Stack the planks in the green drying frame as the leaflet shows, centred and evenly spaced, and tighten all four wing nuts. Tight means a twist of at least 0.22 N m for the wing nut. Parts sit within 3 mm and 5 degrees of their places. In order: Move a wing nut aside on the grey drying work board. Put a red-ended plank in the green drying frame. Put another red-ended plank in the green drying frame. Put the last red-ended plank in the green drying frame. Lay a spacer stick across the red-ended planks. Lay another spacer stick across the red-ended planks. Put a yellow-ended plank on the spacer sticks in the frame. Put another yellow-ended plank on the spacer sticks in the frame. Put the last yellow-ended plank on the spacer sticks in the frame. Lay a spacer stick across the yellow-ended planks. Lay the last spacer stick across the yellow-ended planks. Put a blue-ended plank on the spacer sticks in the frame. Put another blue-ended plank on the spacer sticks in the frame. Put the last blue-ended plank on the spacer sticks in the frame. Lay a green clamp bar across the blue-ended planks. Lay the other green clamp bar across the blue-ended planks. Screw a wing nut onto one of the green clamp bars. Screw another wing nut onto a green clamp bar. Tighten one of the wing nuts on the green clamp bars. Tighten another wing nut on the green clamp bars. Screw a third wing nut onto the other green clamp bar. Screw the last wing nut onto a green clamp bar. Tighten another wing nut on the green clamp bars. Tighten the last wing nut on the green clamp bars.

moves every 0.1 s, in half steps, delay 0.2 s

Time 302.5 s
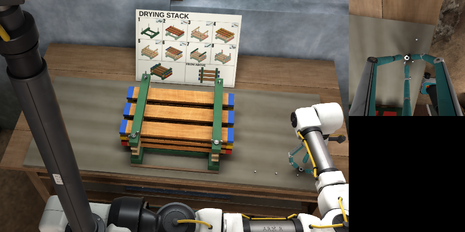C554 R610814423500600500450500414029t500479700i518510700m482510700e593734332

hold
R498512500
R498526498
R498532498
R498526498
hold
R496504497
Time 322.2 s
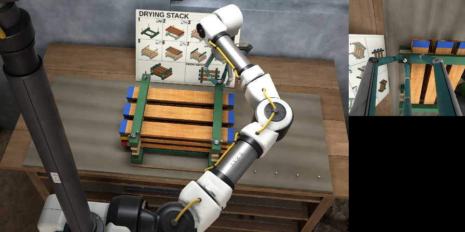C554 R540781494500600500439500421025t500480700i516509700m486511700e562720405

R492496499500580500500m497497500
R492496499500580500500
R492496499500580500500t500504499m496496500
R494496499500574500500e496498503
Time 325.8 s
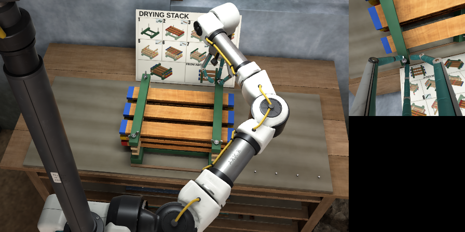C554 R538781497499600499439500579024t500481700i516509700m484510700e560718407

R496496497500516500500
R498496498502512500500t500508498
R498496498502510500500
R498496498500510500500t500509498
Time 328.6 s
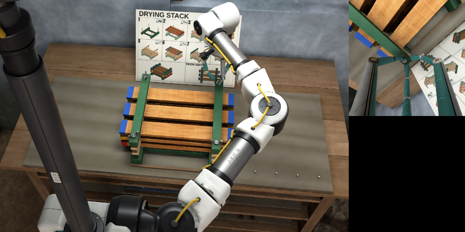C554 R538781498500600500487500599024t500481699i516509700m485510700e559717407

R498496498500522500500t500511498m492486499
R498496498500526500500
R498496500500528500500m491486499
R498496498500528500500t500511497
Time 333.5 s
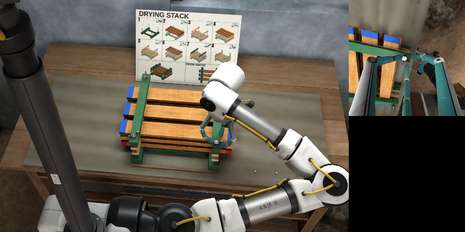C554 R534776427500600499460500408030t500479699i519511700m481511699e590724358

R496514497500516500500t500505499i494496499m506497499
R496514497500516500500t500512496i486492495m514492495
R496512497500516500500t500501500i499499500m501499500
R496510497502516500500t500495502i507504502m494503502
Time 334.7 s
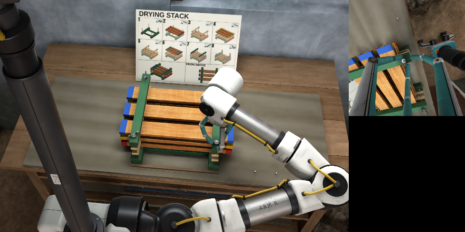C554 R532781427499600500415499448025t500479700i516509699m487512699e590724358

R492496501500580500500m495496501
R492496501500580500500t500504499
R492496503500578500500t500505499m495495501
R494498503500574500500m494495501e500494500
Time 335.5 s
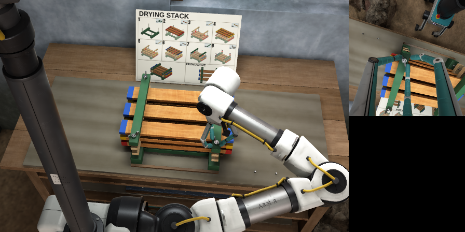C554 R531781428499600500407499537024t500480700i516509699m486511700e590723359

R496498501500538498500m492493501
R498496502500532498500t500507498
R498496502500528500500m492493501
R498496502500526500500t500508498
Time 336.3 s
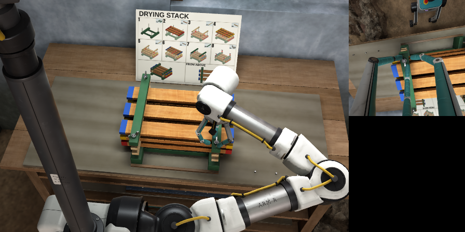C554 R530781429500600500431500572024t500480700i516509699m485510699e589723361

R498496502500526500500t500509497
R498496502500526500500m491492501
R500496500500526500500t500506498i499500500m495494500
R500496500500526500500t500507498i494497498m504494498
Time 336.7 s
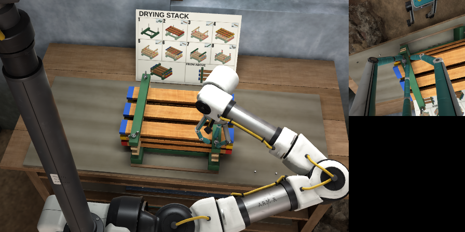C554 R530781429500600500443500582024t500481699i516509699m485510699e589723361

R500496500500526500500i492495497m507494497
R498496500500522500500i493496498
R496496499500516500500t500507498i498499500m502494499
R496496499500510500500t500505498i502501501m498496500
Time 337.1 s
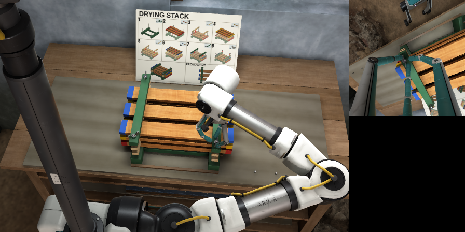C554 R531781430500600500456500590017t500480700i510505697m491510697e589723361

R496496499500508500500t500504499i504502501m496497501e503494496
R494496499500508500500t500504499i504502501m494497501
R496496499500510500500t500504499i503502501
R496498499500516500500
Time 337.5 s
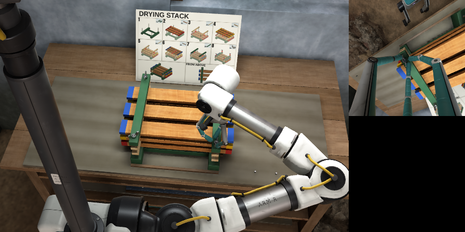C554 R531781430500600500462500593018t500479700i511506698m493510697e589723361

R496498499500520500500
R496498499500520500500t500507498i499499499m495496501
R496496499500514500500i497498499m496495501
R496496497500512500500t500508498m497495501
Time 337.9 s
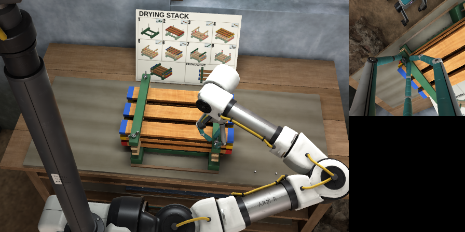C554 R531781430500600500471500596020t500478700i513507698m494510697e589722361

R494496497500510500500
R494498497500510500500m495495501
R494498499500510500500t500506499i502501501m494496501
R494498499500510500500t500505499i503502501m493496501
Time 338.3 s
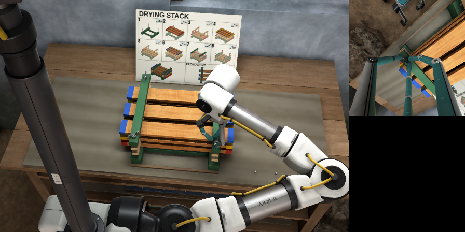C554 R531781430500600500477500597017t500478700i510506697m495511697e589722361

R494498499500510500500i503502501m492497502
R494498499500510500500t500504499i503502501m491497502
R494498499500510500500
R494498499500508500500m491498502
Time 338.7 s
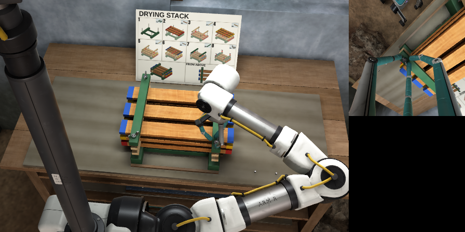C554 R531781430500600500483500598020t500478700i513507698m495511697e589722361

R494498497500510500500
R494498499500516500500t500506499i499500500m492497502
R496498499500522500500
R496498499500524500500m493497501
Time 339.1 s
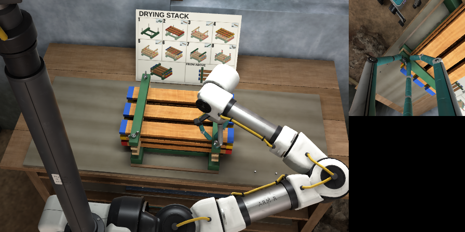C554 R531781430500600500488500599021t500477700i514508699m494511697e589722362

R496498499500526500500m492497502
R496498499500526500500t500505499i501500500
R496498499500528500500t500504499m491497502
R496498499500528500500m490498502
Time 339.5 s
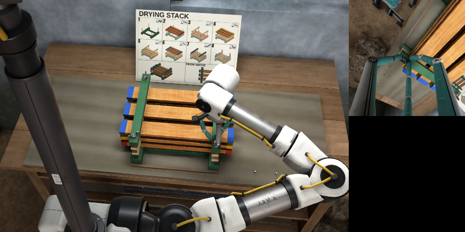C554 R531781431500600500502500600020t500478700i513508699m495511697e589722362

R496498499502528500500i501501500
R496498499502526500500
R496498499500526500500
R496498501500528500500
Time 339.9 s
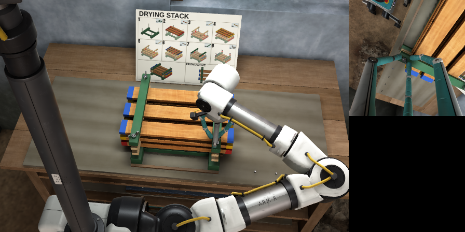C554 R531781431501600500518500598022t500477700i515509699m495511697e589722362

R496498501500528500500m491497502
R496498501500528500500t500505499i499499500
R496498501500528500500t500506498m492497501e503496492
R496498501502528500500i498499499
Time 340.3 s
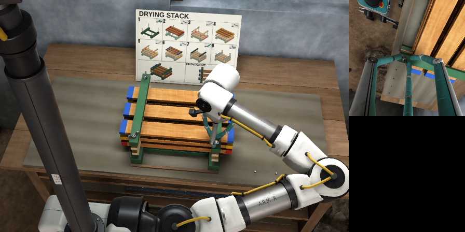C554 R532781431501600500533500595022t500477700i515509699m495511697e589722362

R496496499502526500500m491497502
R496498499502522500500t500508498i498499499m493496501
R496498501500516500500t500510498i495497499m495493501
R494496501500512502500t500511497i495497498m496493500
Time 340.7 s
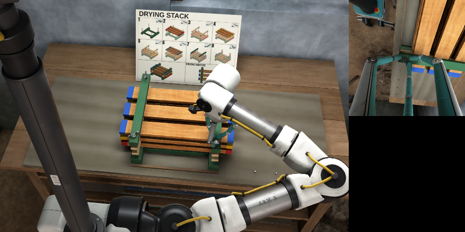C554 R532781431501600500547499588021t500477700i513508698m496512696e589722361

R494496501500510502500
R494496503502510500500t500509498i500499500m494493501
R494496503502512500500t500508498i502501501m493494502
R494496503502512500500m492494502
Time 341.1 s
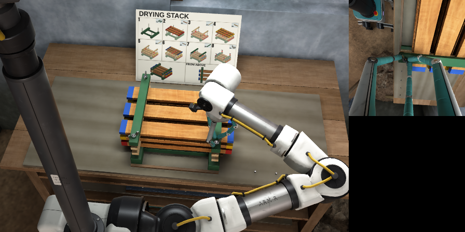C554 R532781431500600499552500585016t500478700i508505696m497512696e589722361

R494496503502510500500t500507498i503502501m491495502
R494498503500510500500t500506499i503502501m490495502
R494498503500510500500i503502501m490496502
R494498503500512500500
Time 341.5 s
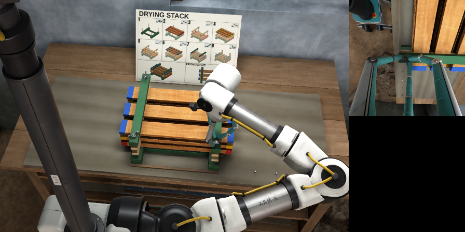C554 R532781431501600500557500582019t500477700i511506698m497512696e589722361

R494498501502512500500
R496498501502516500500
R496498501502522500500
R496498503502526500500
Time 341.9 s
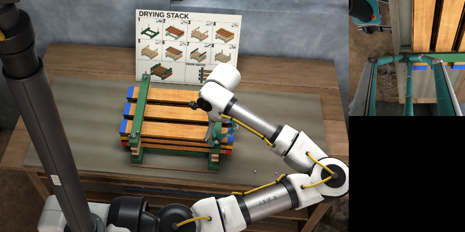C554 R532781431501600500561500579021t500477700i513508698m497512696e589722362

R496496503502528500500
R496496503500528500500
R496498499500500500500
hold
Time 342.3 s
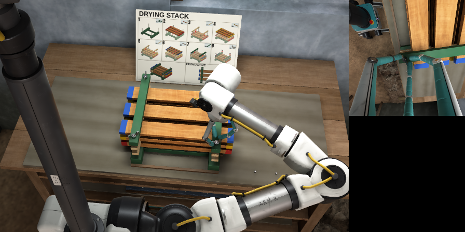C554 R533781431501600500572500570021t500477700i513508698m498512696e589722361

hold
hold
hold
R496498501500488500500m492499503
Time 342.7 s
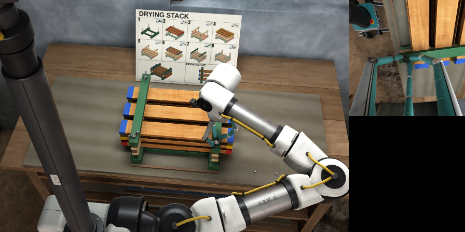C554 R533781431501600500570500572021t500477700i513508698m497513696e589722361

R494498501500474500500t500504499i502501501m490500503
R494498503502464500500t500498499i508504501m484503503
R494500503502462500500t500492499i512507501m480506503
R494500501500462500500t500491499i512507500m480505502
R492498499500462500500t500492500i507504500m485502501
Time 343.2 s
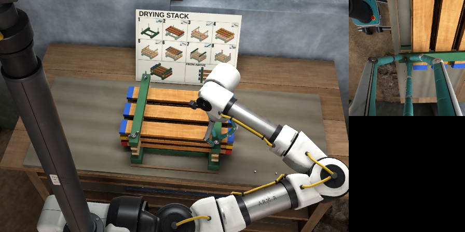C554 R532781431501600500560500580024t500477700i516509699m494513697e589722362

R492498497500462500500t500497500m494499500
R495498495500462500500
R495498495500462500500t500501500m501499500
R497496496500464500500
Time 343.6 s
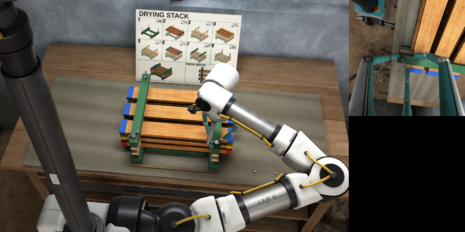C554 R531781432501600500540499592051t500467700i527515699m472517699e589723362

R496486497500474500500
R496474497e501488496
R496454499
R496436499
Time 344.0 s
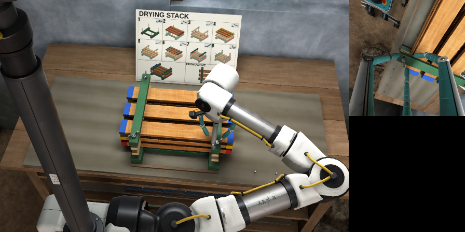C554 R531781431501600500519500598050t500468699i527515699m472516699e589723362

R498416498
R498402498
R498400498
R496408497
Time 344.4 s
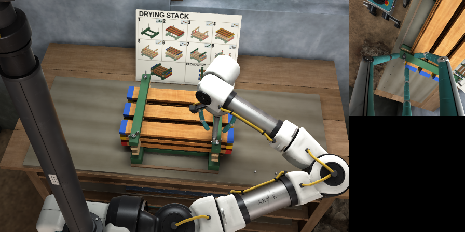C554 R531771431501600500518499598050t500468699i527515699m472516699e588719363

R498426498
R498444498
R498468498
R496484497
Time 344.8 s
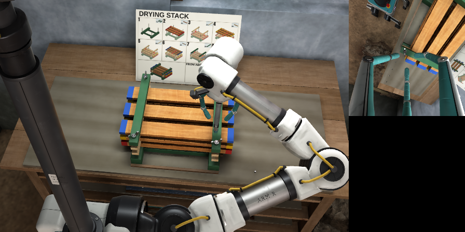C554 R531755431501600501518499598050t500468699i527515699m473516699e586714366

hold
hold
hold
hold
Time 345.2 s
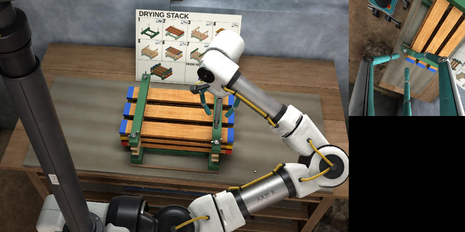C554 R531751431501600500518500598050t500468699i527515699m473516699e586712367

hold
hold
hold
hold
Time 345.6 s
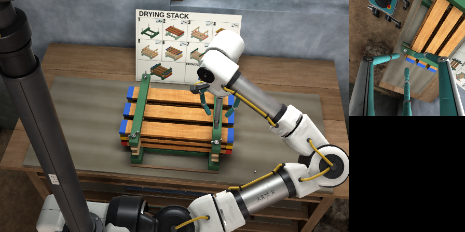C554 R531751431501600500518500598050t500468699i527515699m473516699e586712367

hold
hold
hold
hold
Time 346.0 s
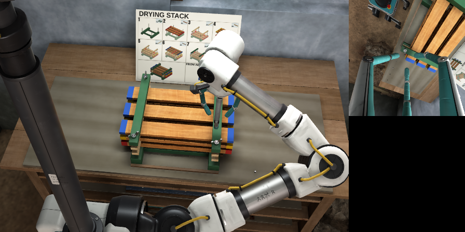C554 R531751431501600500518500598050t500468699i527515699m473516699e586712367

done
